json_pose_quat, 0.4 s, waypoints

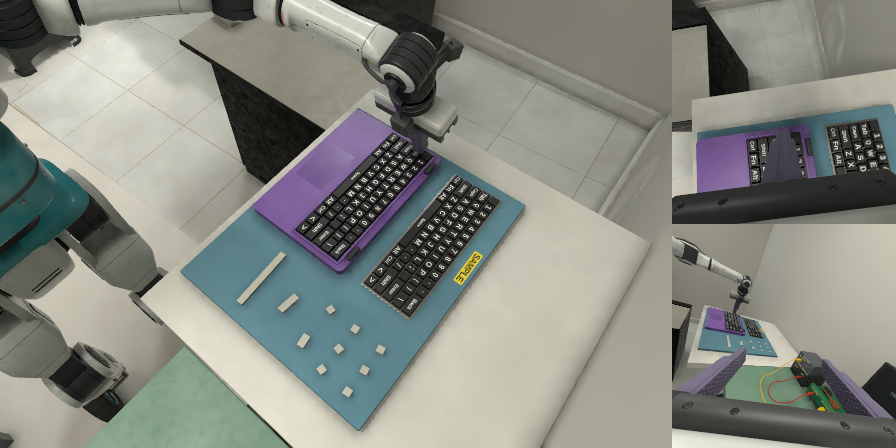R 432 -206 1117, 54 82 -19, 83 -48 29, 128. L 514 610 901, 1 33 -94, 100 -3 0, 0. Base. Camera 747 79 1559, -33 39 -86, 79 62 -2
{"right": {"position": [0.432, -0.206, 1.117], "rotation": [0.213, -0.617, -0.462, -0.600], "gripper": 0.128}, "left": {"position": [0.514, 0.610, 0.901], "rotation": [0.116, -0.708, -0.686, -0.122], "gripper": 0.000}, "base": [0.000, 0.000, 0.000]}

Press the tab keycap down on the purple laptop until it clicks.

{"left": {"position": [0.514, 0.610, 0.892], "rotation": [0.119, -0.708, -0.685, -0.120]}}
